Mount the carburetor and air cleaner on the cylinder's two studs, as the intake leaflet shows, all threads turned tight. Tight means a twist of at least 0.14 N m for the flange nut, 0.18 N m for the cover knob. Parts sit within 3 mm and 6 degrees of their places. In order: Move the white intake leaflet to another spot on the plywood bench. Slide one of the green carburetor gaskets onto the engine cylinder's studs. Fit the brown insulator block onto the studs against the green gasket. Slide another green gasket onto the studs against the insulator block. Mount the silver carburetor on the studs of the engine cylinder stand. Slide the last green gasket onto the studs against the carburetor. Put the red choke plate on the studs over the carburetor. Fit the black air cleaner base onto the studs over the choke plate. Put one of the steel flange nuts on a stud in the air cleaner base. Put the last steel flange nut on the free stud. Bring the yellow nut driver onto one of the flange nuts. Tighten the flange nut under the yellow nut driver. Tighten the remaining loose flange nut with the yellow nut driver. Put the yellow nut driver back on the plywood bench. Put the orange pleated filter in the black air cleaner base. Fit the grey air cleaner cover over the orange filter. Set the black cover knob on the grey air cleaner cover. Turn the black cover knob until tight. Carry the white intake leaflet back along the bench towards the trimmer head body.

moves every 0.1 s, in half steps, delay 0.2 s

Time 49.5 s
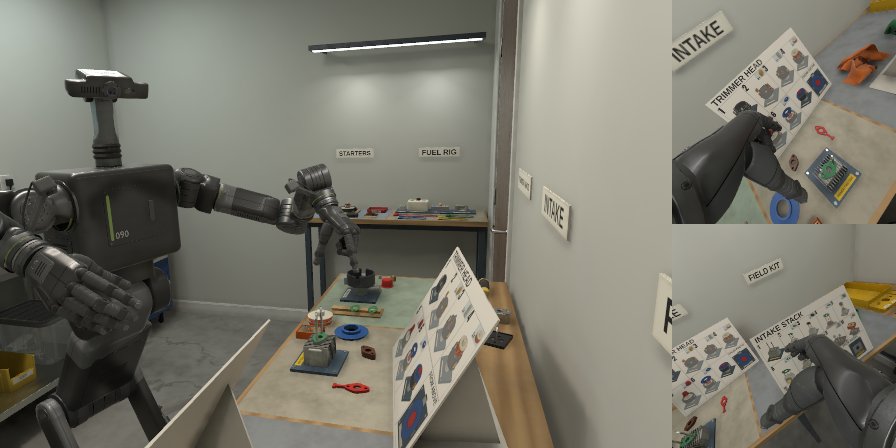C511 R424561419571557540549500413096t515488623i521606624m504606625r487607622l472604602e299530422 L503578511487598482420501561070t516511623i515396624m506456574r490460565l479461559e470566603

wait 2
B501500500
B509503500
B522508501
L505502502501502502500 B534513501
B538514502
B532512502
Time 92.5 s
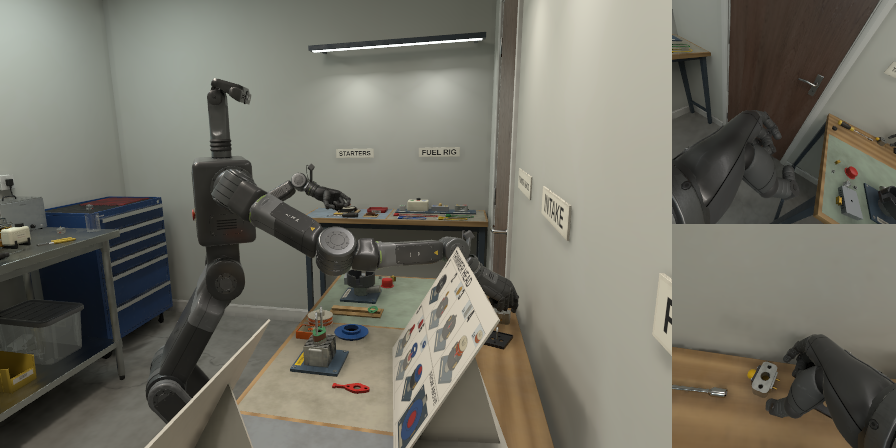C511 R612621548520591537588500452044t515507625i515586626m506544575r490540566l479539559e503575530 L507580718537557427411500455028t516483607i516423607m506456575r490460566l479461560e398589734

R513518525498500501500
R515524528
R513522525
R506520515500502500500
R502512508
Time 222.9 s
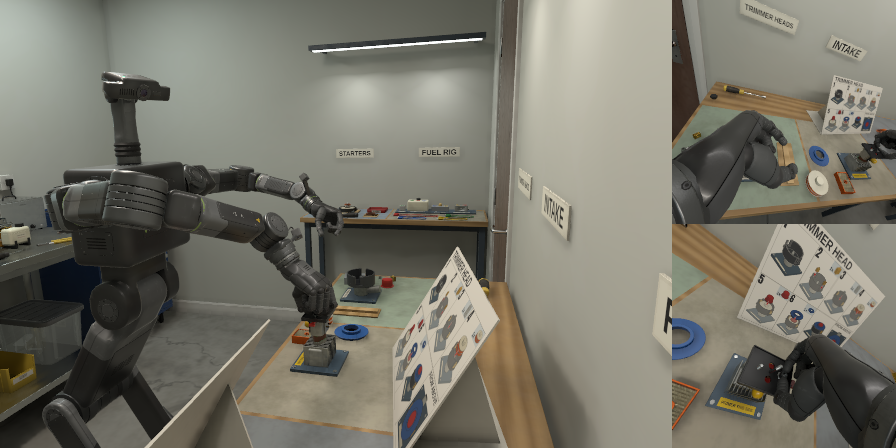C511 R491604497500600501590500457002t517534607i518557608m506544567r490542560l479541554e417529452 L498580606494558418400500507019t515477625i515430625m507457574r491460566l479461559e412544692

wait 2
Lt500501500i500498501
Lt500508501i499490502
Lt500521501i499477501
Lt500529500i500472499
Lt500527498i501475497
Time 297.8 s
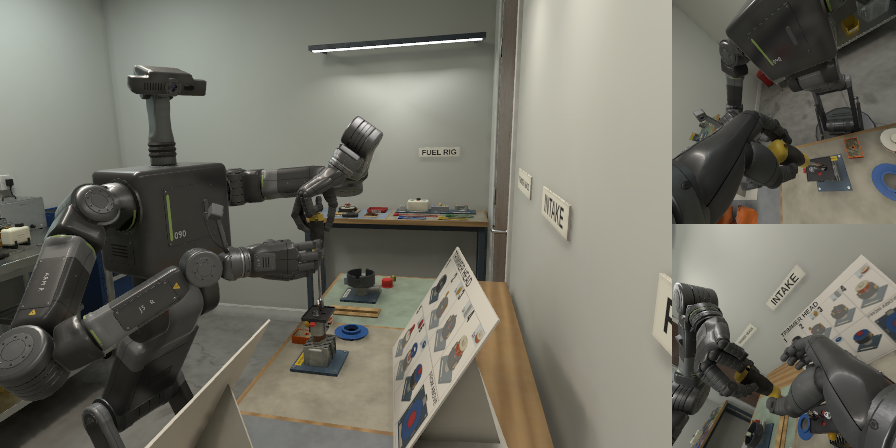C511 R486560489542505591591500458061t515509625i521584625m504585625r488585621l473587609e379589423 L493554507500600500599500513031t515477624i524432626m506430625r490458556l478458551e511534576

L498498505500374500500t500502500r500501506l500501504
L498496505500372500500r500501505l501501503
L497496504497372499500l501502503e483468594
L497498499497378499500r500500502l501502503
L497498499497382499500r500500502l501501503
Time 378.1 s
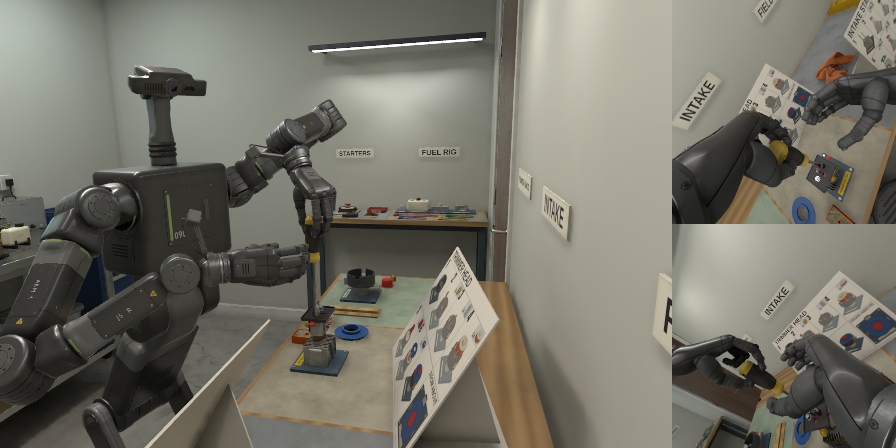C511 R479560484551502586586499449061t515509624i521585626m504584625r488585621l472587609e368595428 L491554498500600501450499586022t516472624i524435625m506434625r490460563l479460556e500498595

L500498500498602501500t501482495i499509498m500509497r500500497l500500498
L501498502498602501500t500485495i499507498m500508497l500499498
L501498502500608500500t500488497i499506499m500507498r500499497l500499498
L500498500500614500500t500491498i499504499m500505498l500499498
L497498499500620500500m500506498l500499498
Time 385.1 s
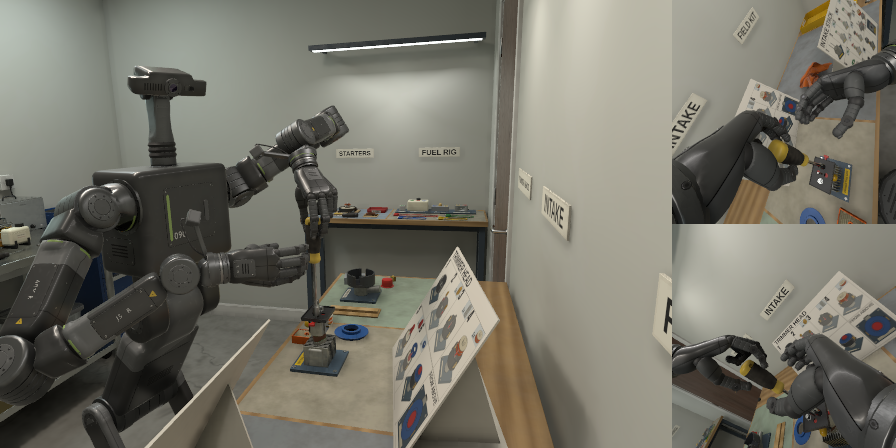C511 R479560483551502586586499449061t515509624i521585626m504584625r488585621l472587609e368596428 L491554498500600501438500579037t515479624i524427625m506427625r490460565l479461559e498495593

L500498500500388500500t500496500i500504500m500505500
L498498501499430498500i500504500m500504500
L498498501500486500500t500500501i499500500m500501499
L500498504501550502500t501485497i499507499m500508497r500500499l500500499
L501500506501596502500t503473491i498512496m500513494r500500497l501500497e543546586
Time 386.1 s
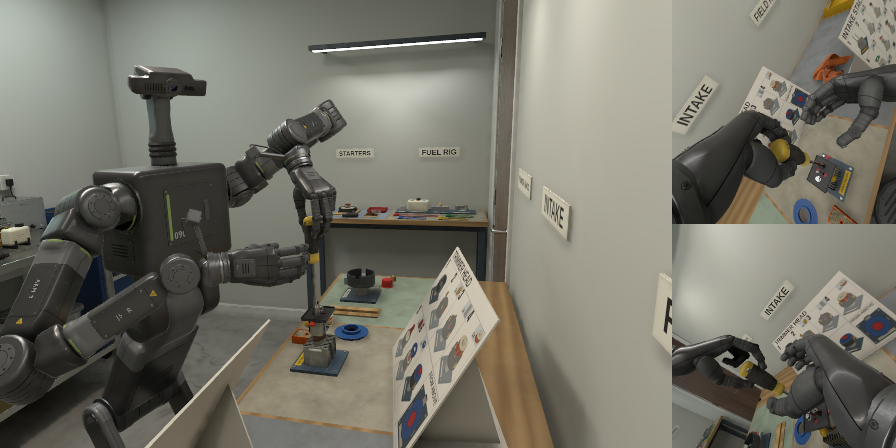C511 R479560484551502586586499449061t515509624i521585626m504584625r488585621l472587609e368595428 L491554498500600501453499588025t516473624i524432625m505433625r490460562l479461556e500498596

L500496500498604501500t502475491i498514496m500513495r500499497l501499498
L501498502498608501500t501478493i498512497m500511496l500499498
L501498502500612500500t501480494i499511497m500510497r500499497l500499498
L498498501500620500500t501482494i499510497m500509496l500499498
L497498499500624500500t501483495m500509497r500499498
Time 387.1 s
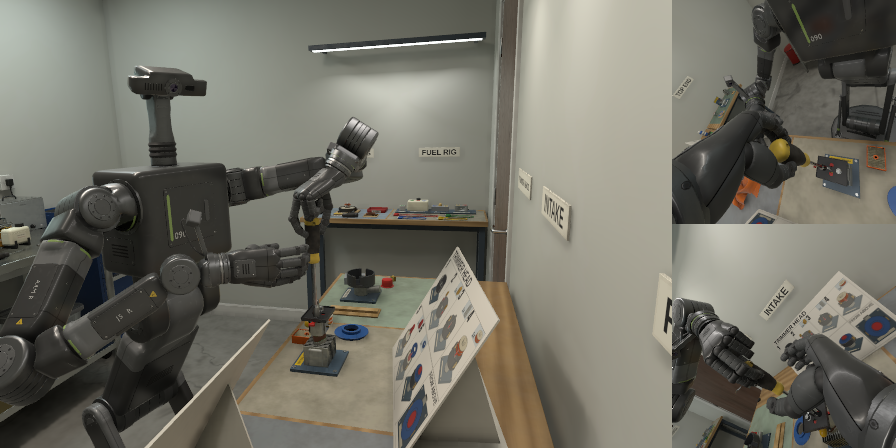C511 R479560483551502586586499449061t515509624i521585626m504584625r488585621l472587609e368596428 L491554498500600500598500519025t515473624i524433625m506433625r490457556l478458551e509526572

L498496505502508499500t503469489i498518495m500517494
Li498517495m500516494
L499498503500500500500t503471489
L498498501t502474491i498514496m499513495
Lt501480494i499511497m499510496
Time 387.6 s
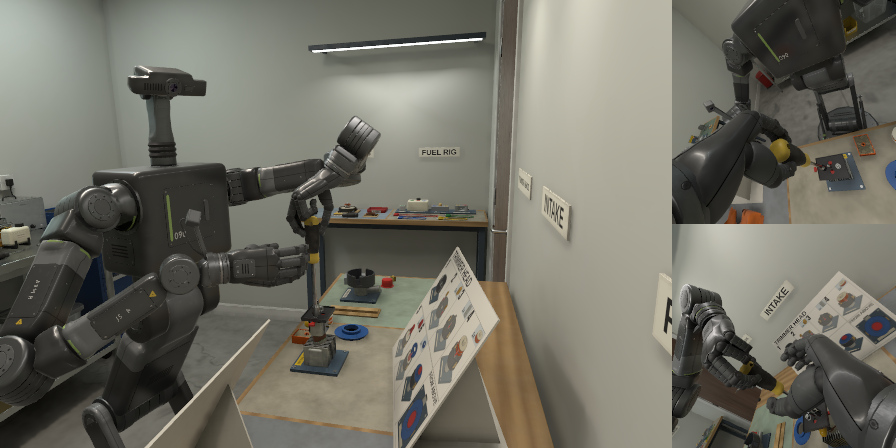C511 R479560483551502586586499449061t515509624i521585626m504584625r488585621l472587609e368596428 L491554498500600500600500504025t515473624i524433625m507434625r490457556l478458551e509527567

Lt501490498i499505499m500505499
L499498503500498500500t501500500i500501500m501500500
L499498503500496500500t500501500i500499500m501499500
L499498503500494500500t500501500i500498500m500498500
L499498503499466498500t500501500i500498500m500498500e505492538
L499498503499424498500t500502500i500497500m500497500
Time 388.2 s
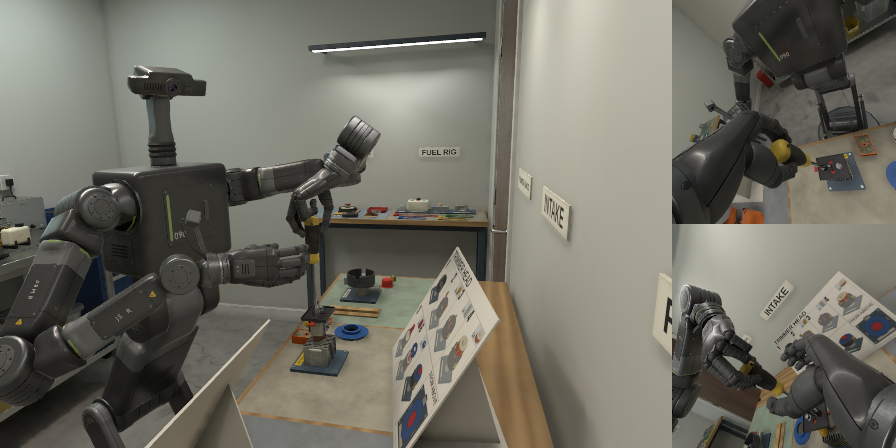C511 R479560483551502586586499449061t515509624i521585626m504584625r488585621l472587609e368596428 L491554498500600500600500505029t515476624i524432626m507432626r490457556l478458551e509527568

L498498505500388500500t500505500i500495500m500495500r500501502l500500502
L499498507500376500500t500504500i500496500r500502506l500501503e503482613
L498498505498374501500t500502500i500498500r500502504
L499496503497374499500r501503504l501502505e481444595
L496498502498382501500r500502504e472428574
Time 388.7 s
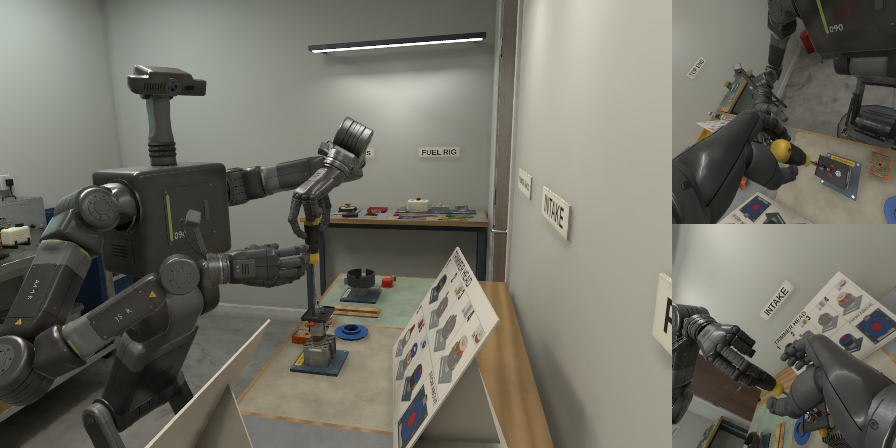C511 R479560483551502586586499449061t515509624i521585626m504584625r488585621l472587609e368595428 L491554498501600501573499569038t515480624i524426626m507427626r490459559l478459553e510523589

L497496499498390501500l500500503
L496498500498396501500r500500502l500500502
L497498499497398499500r500499502
L498498501500398500500e466422480
L498498501500394500500l500500501
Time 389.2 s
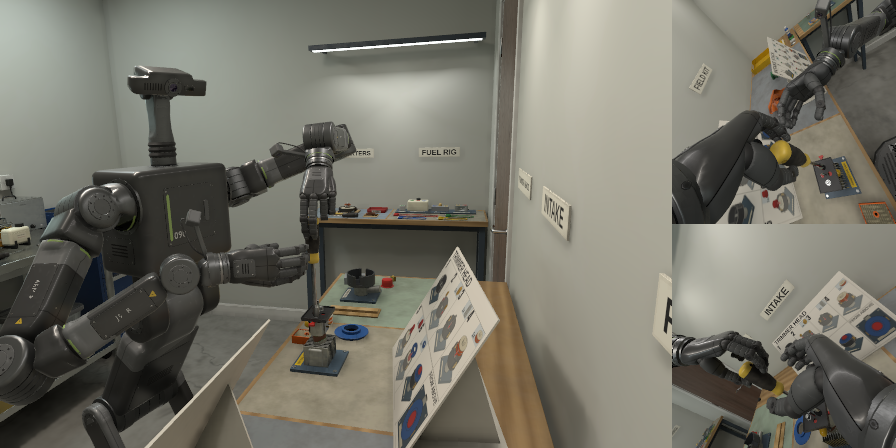C511 R479560483551502586586499449061t515509624i521585626m504584625r488585621l472587609e368595428 L491554498500600500489500599039t515480624i524426626m507426626r490461564l478460558e503506599

L498498501500388500500
L497498499500382500500t500495500i500506500m500506499r500500501l501501501e455424410
L500498500500376500500
L500496500500394500500i500506500m500506500
L500498500499438498500t500496500i500504500m500504500
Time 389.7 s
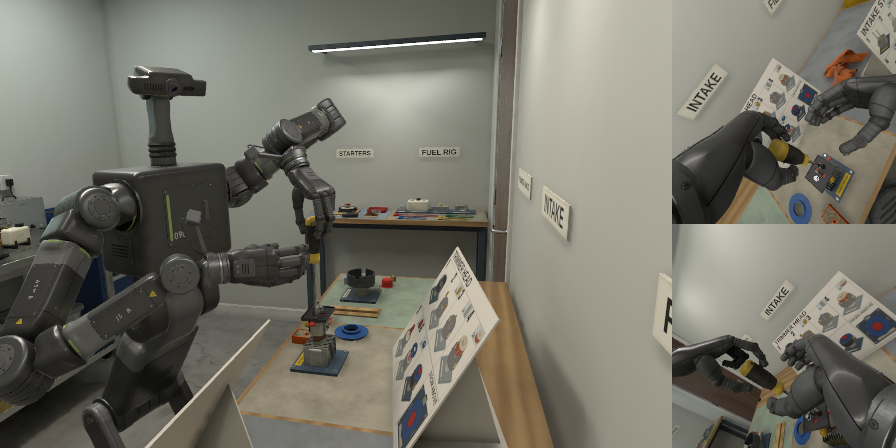C511 R479560483551502586586499449061t515509624i521585626m504584625r488585621l472587609e368596428 L491554498500600500416500554034t515478624i524429626m507429625r490460566l479461560e494488583

L501498502500500500500t501489497i499506498m499505498r500500499l500500499
L500500504501562502500t503474492i498512496m499511495r500500497l500500498e525524555
L501498506501604502500t504464485i497517494m499516492l501500497
L500498504500622500500t503468488i498515495m500515494r500500497
L499498503499622498500t503466486i498517494m500517493r500500497l501500497e544576588
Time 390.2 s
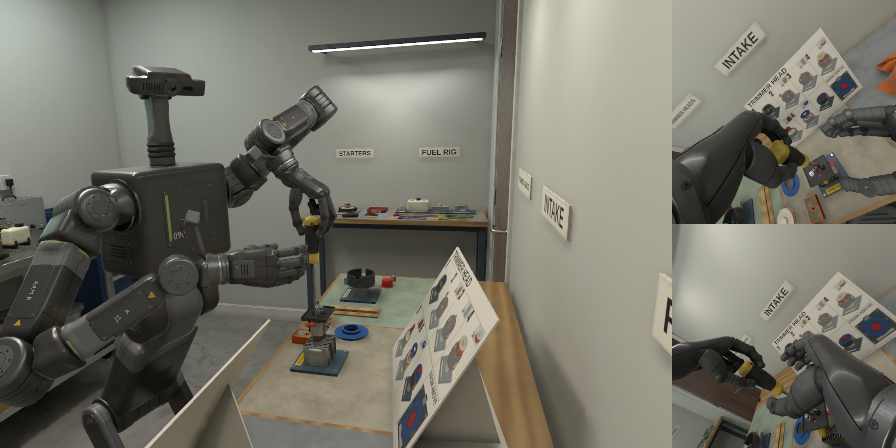C511 R479560483551502586586499449061t515509624i521585626m504584625r488585621l472587609e369596428 L491554498499600501414499551025t516473624i524434625m506433625r490460564l479461558e495490585

L498498501498614501500t503467487r500500497
L500496500498606501500t503470488i498515495m499516493r500500497l500500498
L500496500498602501500t502473490i497513496m499513494r500500497l500500498
L500496500498602501500t502477492i498510497m500511496l500500498
L500498500498606501500t501480494i498509498r500499498l500499498
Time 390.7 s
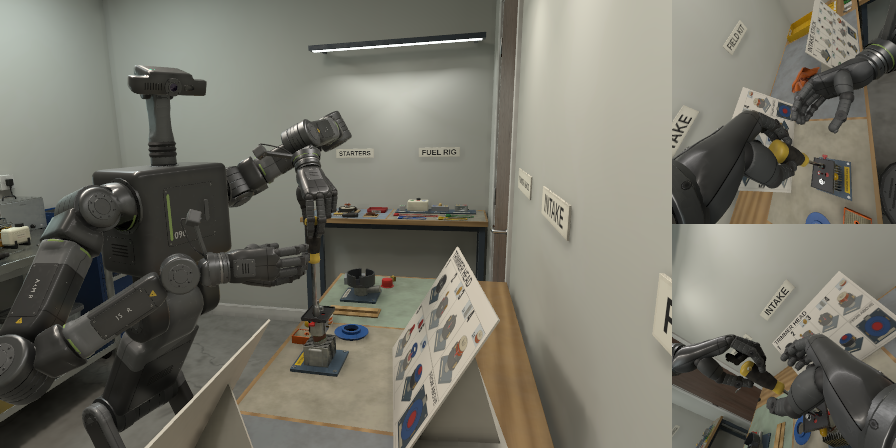C511 R479560483551502586586499449061t515509624i521585626m504584625r488585621l472587609e368595428 L491554498500600501480499598024t516473624i525435625m506432625r490461560l479461555e504507599

L500498500500610500500t501482494i499508497m500510496r500499498l500499498
L498498501500616500500t501483495i498508498m500510496
L498498501500622500500t500484496r500499499l500499499e516544416
L497498499498626501500t501480494i498509498m500511496
L497496499499626498500t501476492i498511497m500513495r499499499l500499499
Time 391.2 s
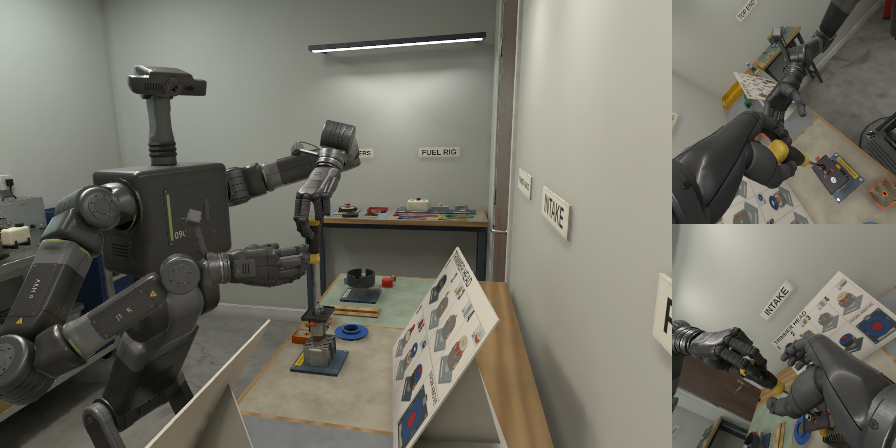C511 R479560483551502586586499449061t515509624i521585626m504584625r488585621l472587609e368595428 L491554498500600501570500571025t515474624i524434625m506432625r491460557l479460552e510522588

L496498500500618500500r499499499l500499499e489512389
L496496502500578500500t501475492r499498499
hold
hold
Lt501484495i499508498m500510496
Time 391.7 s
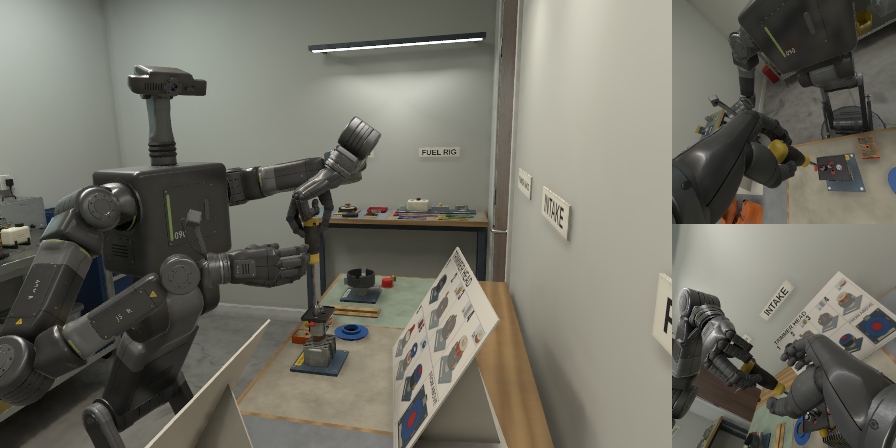C511 R479560483551502586586499449061t515509624i521585626m504584625r488585621l472587609e368595428 L491554498499600500600501505025t515473624i524434625m506432625r490458556l478458551e509525568

Lt501486496i499507498m500509496
hold
Lt500486496i498506498
Lm500509497
Lt501484496i498507498m500510497
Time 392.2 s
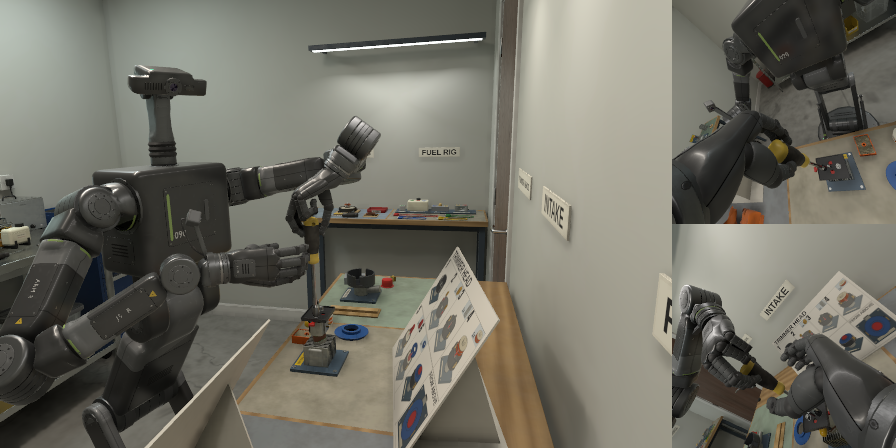C511 R479560483551502586586499449061t515509624i521585626m504584625r488585621l472587609e368595428 L491554498500600500600500504025t515473624i524434625m506432625r490457556l478458551e508525568

Lt501482495i499509498m500511496
Lt501481494
hold
Lt501482495i498508498m500510496
Lt500492498i499504499m500505498
Lt500501500i500500499m500501500
L499496503500498500500t500501500i500499500m500499500
L499496503500494500500t500501500i500498500m500498500
L499496503499466498500t500501500i500498500m500497500
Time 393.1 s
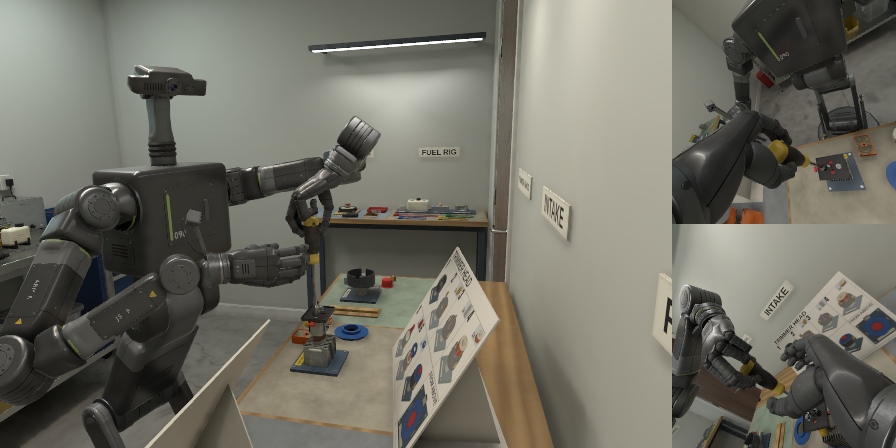C511 R479560483551502586586499449061t515509624i521585626m504584625r488585621l472587609e368595428 L491554498500600500600500505028t515476624i524433625m506431625r490457556l478458551e508525568

L497498504499424498500t500503500i500497500m500497500e509490575
L498498505499390498500t500503500i500497500m500497500
L498498505500376500500i500496500r500502503l500501501
L500498504498374501500i500497500r500502506l501502505e491466605
L498498501498376501500t500501500r500501504l500501504
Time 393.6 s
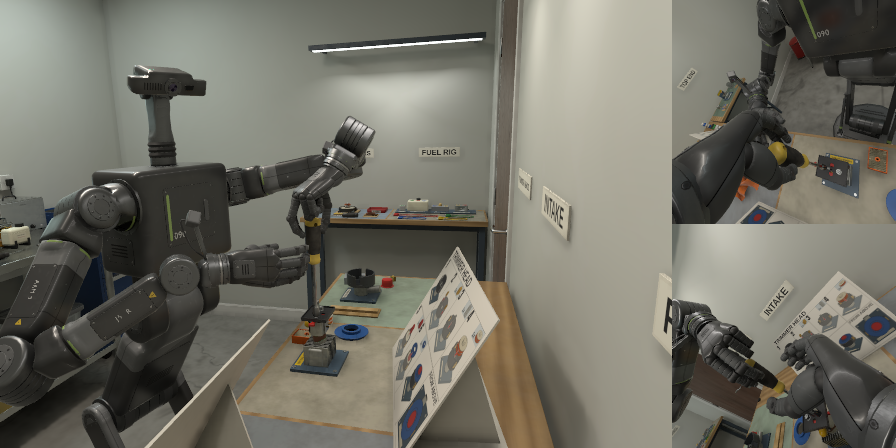C511 R479560483551502586586499449061t515509624i521585626m504584625r488585621l472587609e368595428 L491554498501600501573499569036t515479624i524429625m506426625r490459557l478459551e510523584

L498498501497384499500r500500503l500501503e471430573
L496498500498392501500r500500502l500500502
L496496502498396501500e464418526
L496496500498398501500r500500502l501500502
L498498501499398498500r500500502
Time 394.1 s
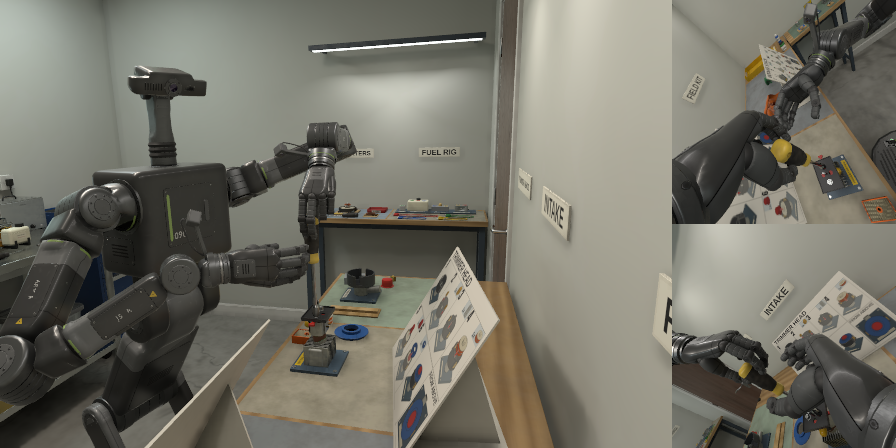C511 R479560483551502586586499449061t515509624i521585626m504584625r488585621l472587609e368596428 L491554498500600501499499600037t515479624i524427625m506426625r490459562l478460556e504508599

L500498500499418498500r500500502l500500502
L500498500498454501500r500500502l500500502e480464481
L500498500498484501500
Lr500500501
hold
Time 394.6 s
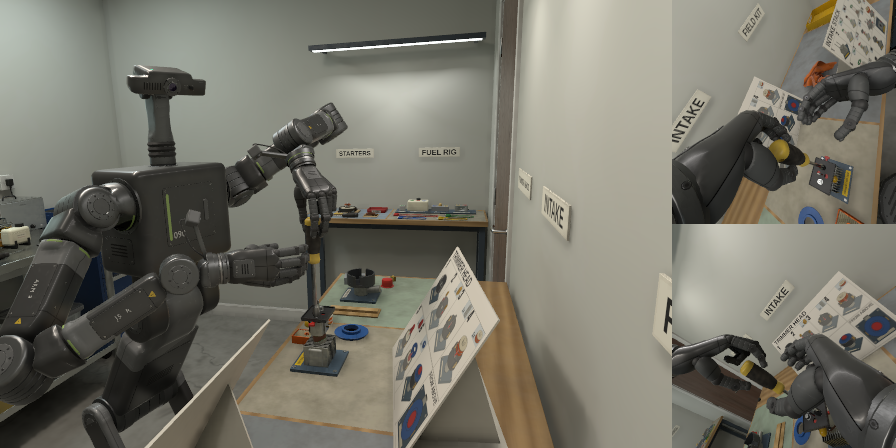C511 R479560483551502586586499449061t515509624i521585626m504584625r488585621l472587609e368595428 L491554498500600500448500586037t515479624i524427625m506426625r490459565l478460559e498496596

hold
hold
hold
L498500501
hold
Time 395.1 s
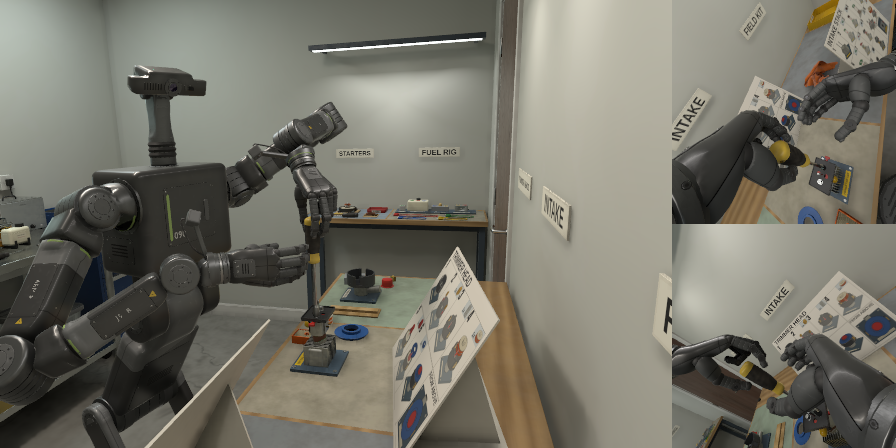C511 R479560483551502586586499449061t515509624i521585626m504584625r488585621l472587609e368595428 L491554498500600500448501586037t515479624i524427625m506426625r490459565l478460559e498496596

hold
hold
hold
hold
hold
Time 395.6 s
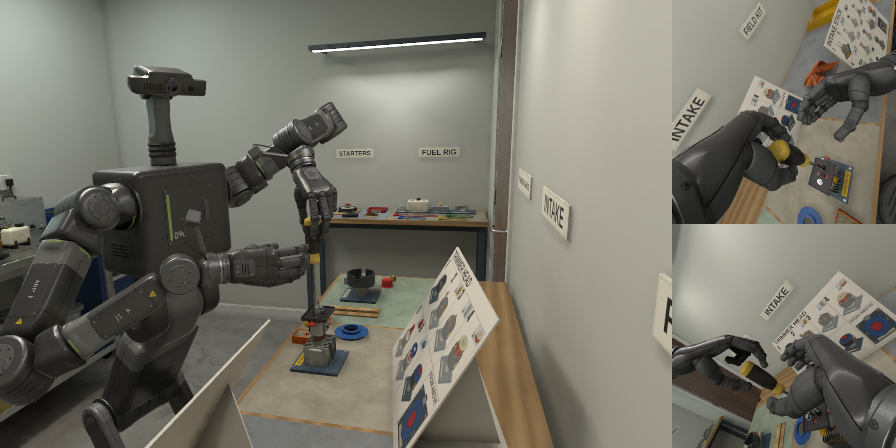C511 R479560483551502586586499449061t515509624i521585626m504584625r488585621l472587609e368595428 L491554498500600500448500586037t515479624i524427625m506426625r490459565l478460559e498496596

hold
Lt500497501i500504500m500505500
Lt500491501i500510500m500510500
Lt501494500i499503500m500503499
Lt500499500i499501500m500501500
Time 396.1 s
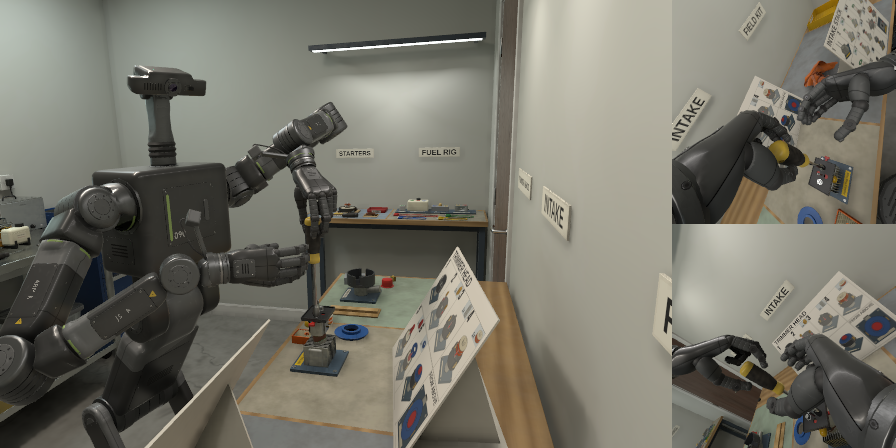C511 R479560483551502586586499449061t515509624i521585626m504584625r488585621l472587609e368595428 L491554498500600500448500586030t515476625i524431625m506431626r490459565l478460559e498496596

Lt500496499i499502500m500502499
Lt502481495i499511498m500511497r500500499l501500499
Lt503467488i498517495m500517494r500500497l501500497
Lt505462483i498519493m499519492
L499498503500512500500t504464484r500500497
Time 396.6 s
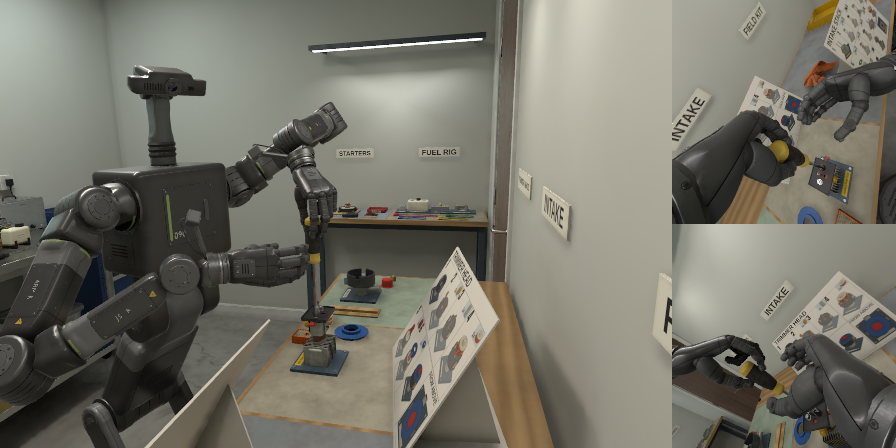C511 R479560483551502586586499449061t515509624i521585626m504584625r488585621l472587609e368595428 L491554498500600500448500586022t515472624i523435625m506434625r490459564l479460558e498496596

L498498501500542500500t504465485r500500497l501499498
L499498503501572502500t503468487i497516494m500517493l501499498
L501498502500588500500t503471489i498515495m500515494r500500497l500499498
L502498504500592500500t502474490i498513496m500513495l500500498
L501498502500592500500t502477492i499512497m500512496r500499497l500500498
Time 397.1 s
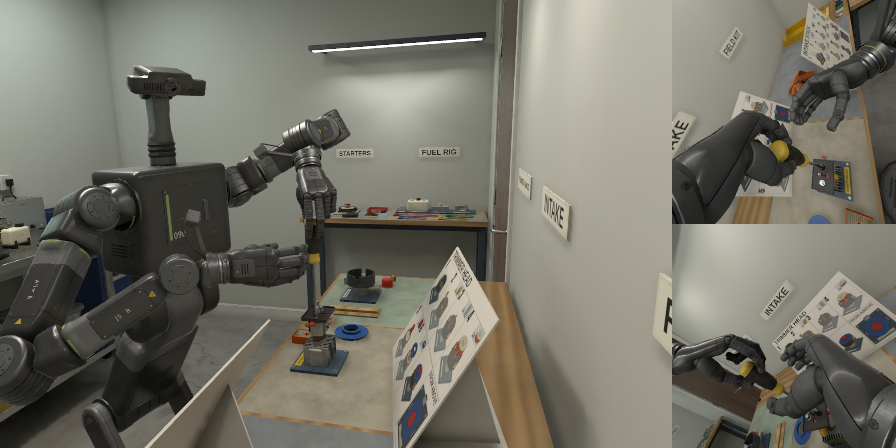C511 R479560483551502586586499449061t515509624i521585626m504584625r488585621l472587609e368595428 L490554498500600500483500599022t515471624i523435625m506434625r490459560l479459554e502504599

L500498500500592500500t501479493i499510497m500510496l500499498e526558477
L497498499500592500500t499486496i499508498m500507498r500499498l500499498
L497498499499592498500t498487497i499508498r500499498
L498498501500592500500t497485496e515538437
L498498501500592500500t497481494i499510497m500508497r500499499
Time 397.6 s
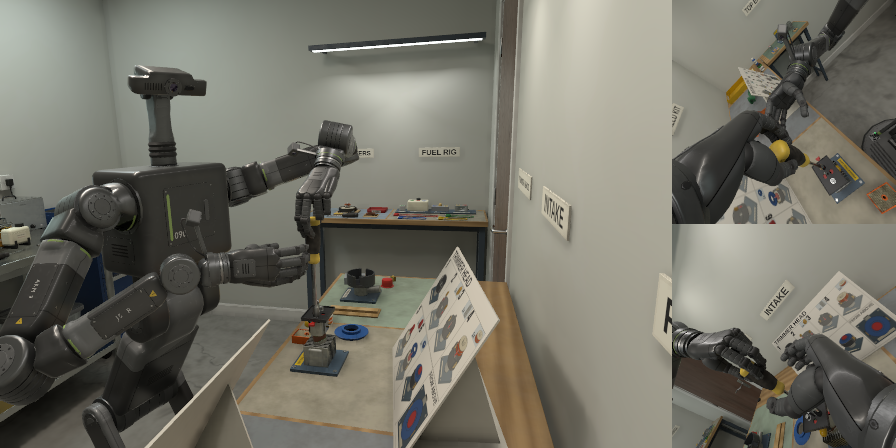C511 R479560483551502586586499449061t515509624i521585626m504584625r488585621l472587609e368595428 L491554498500600500554500584023t518472625i524434626m506434625r490458557l478459551e508518593

L498500501500592500500t496479493i499511497
L498500501500592500500e498512414
L498498501500594500500t495479493m501508497
L496498502499582498500t494479493i499512496
L496498500499550498500t492479493
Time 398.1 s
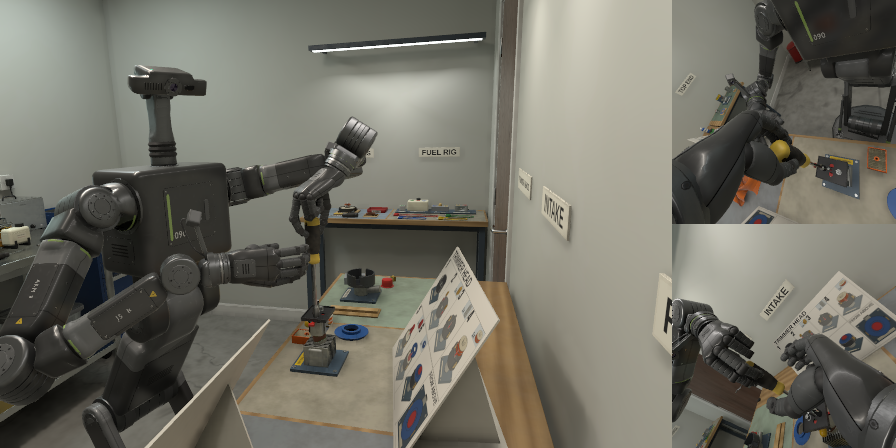C511 R479560483551502586586499449061t515509624i521585626m504584625r488585621l472587609e368595428 L491554498500600500597500526022t521471624i524434626m505435625r490457556l478459551e509523575

L496498502499520498500t490479493i498512496
hold
Lt488478492
L499498503t491481494i498511497
Lt495492498i499504499m500503499
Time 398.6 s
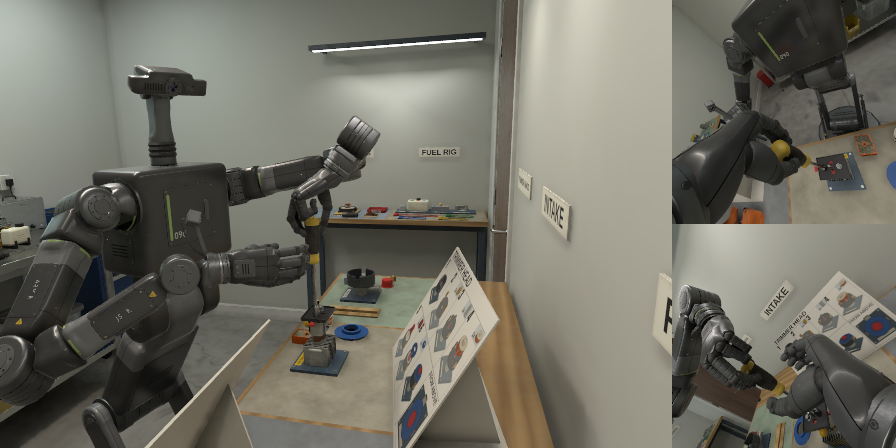C511 R479560483551502586586499449061t515509624i521585626m504584625r488585621l472587609e368595428 L491554498500600499600500505021t522472624i524434625m506436625r490457556l478459551e508524569

L498498501t500501500i500499500m500499500
Lt500501500
Lt499502500i500498500m500498500
Lt499502500i500498500m500498500
Lt498504500i500495500m500495500
Lt495506500i500495500m500493500r500502503l501502503
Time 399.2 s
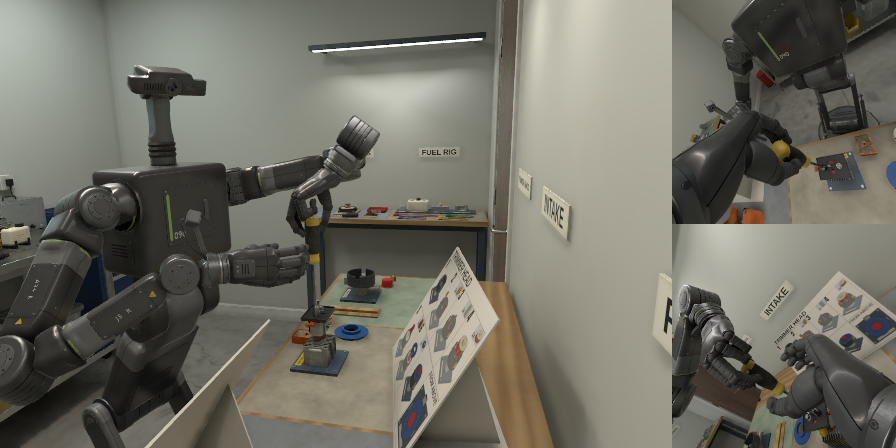C511 R479560483551502586586499449061t515509624i521585626m504584625r488585621l472587609e368595428 L491554498500600500600500504026t523474625i524432626m506434625r490457556l478459551e508524569

Lt494505500r500502506l500502505
Lt495503500r500501505l500501504
Lm501499500r500500503l500501502
Lt498500500r500500502l500500502
Lr500500502
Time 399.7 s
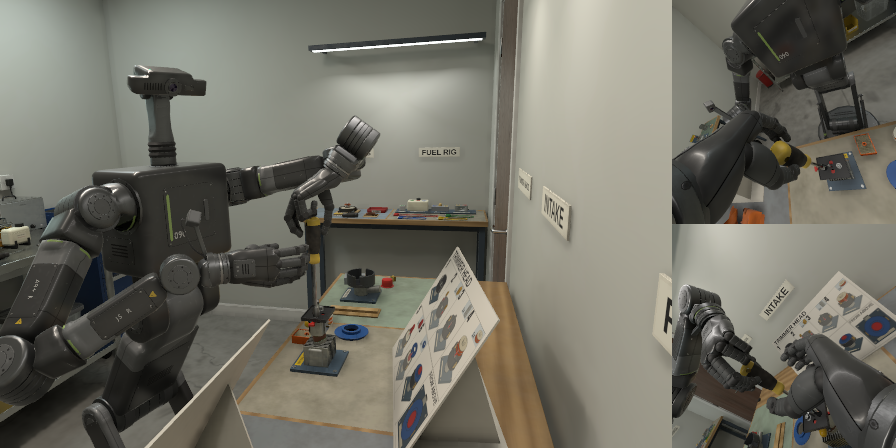C511 R479560483551502586586499449061t515509624i521585626m504584625r488585621l472587609e368595428 L491554498500600500600500504038t517480625i524427626m506427625r490459561l478460555e508524569

hold
Lr500500502l501500502
Lr500500502
hold
Lr500500502l500500501
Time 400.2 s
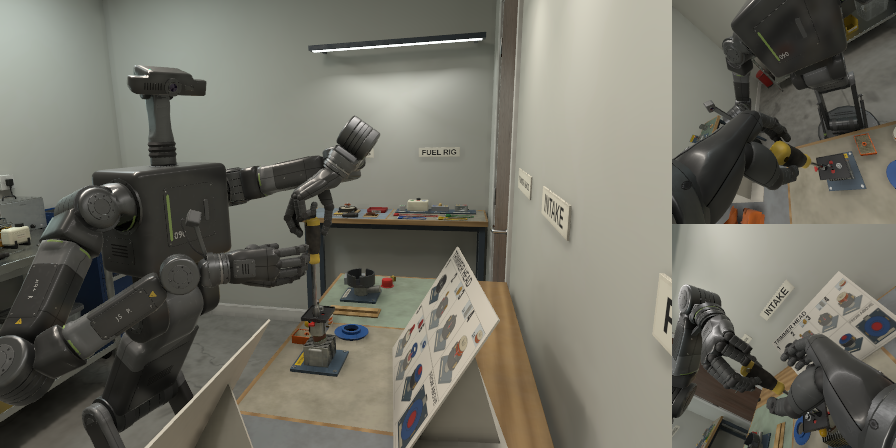C511 R479560483551502586586499449061t515509624i521585626m504584625r488585621l472587609e368595428 L491554498500600500600500504038t515480625i524427626m507427625r490459564l479461558e508524569

hold
L498498505
hold
hold
hold
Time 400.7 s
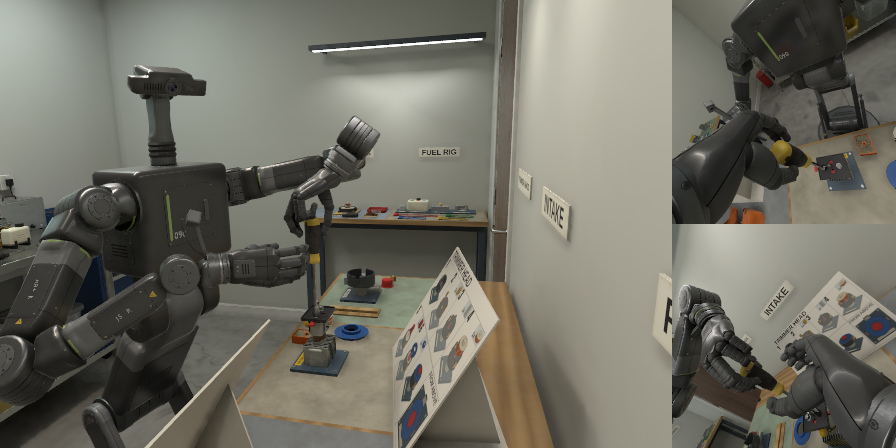C511 R479560483551502586586499449061t515509624i521585626m504584625r488585621l472587609e368595428 L491554498500600500600500504038t515480625i524427626m507427625r490459566l479461559e508524569

L499474503t500504500i500496500m500496500
L497448504t500502500i500497500m500497500
L493430508502496499500t500507500i500493500m500493500e490460499
L488434516504492500500t500506500i500494500m500494500e490458508
L489450526507480501500
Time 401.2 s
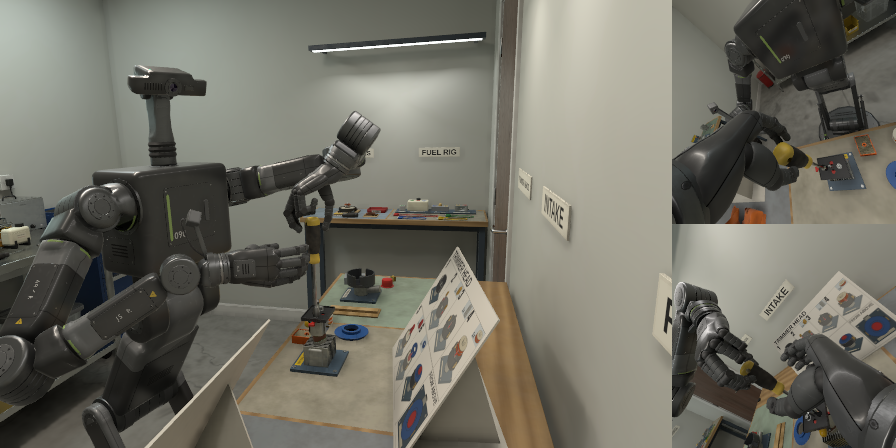C511 R479560483551502586586499449061t515509624i521585626m504584625r488585621l472587609e368595428 L491548498500600500600500504043t515482625i524424626m507424625r490459566l479461559e507520568

L491466534510468501500
L496484539511460503500
L498492538511460503500
L501500536512460505500
L502504533512460505500
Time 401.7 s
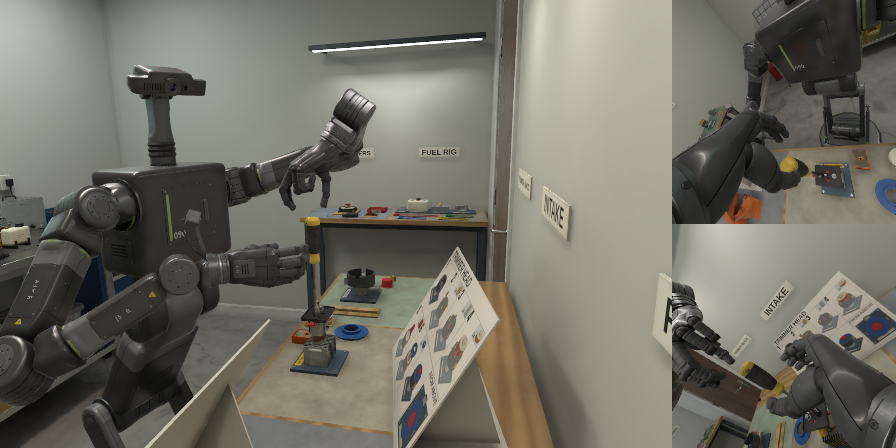C511 R479560483551502586586499449061t515509624i521585626m504584625r488585621l472587609e368595428 L489539505498600506597500526054t515488625i524419626m507418625r490459566l479461559e508516577

L501508531512458505500e500498555
L503508530510458506500e499498556
L503510530511460508500e497500557
L506512531509460509500
L507512530509460509500
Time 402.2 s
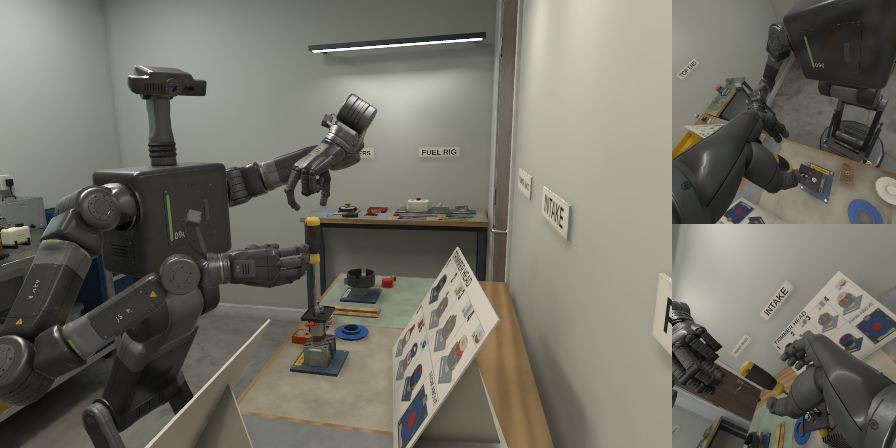C511 R479560483551502586586499449061t515509624i521585626m504584625r488585621l472587609e368596428 L489541512491599514583500556054t515488625i524418626m507418625r490459566l479461559e508516590

L511512528509460509500
L510514526508458510500
L510516526508460510500
L512516526506460511500
L513518527506460511500e487508555
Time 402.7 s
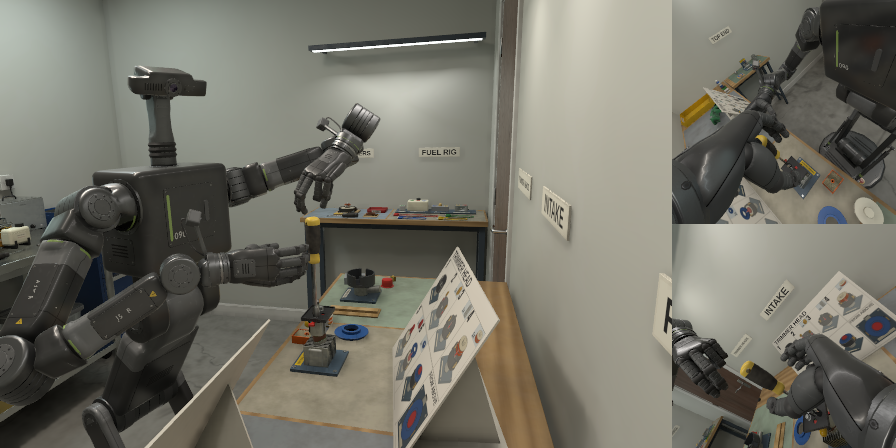C511 R479560483551502586586499449061t515509624i521585626m504584625r488585621l472587609e368596428 L491545519477596516557500582054t515488625i524418626m507418625r490459566l479461559e507519603

L514518526506458511500
L513518525506460511500
L515520524504460511500
L515522524502460512500
L517522523502460512500
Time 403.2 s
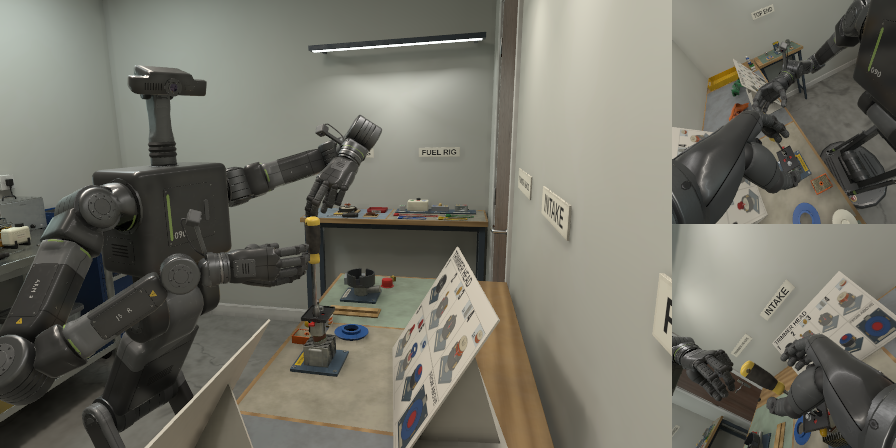C511 R479560483551502586586499449061t515509624i521585626m504584625r488585621l472587609e368595428 L494549524465593512530500595054t515488625i524418626m507418625r490459566l479461559e504521615

L517522523501458511500
L519522522500458512500
L519524522500460512500e473516551
L520524521498460513500e473516547
L520524521498460513500e470514549
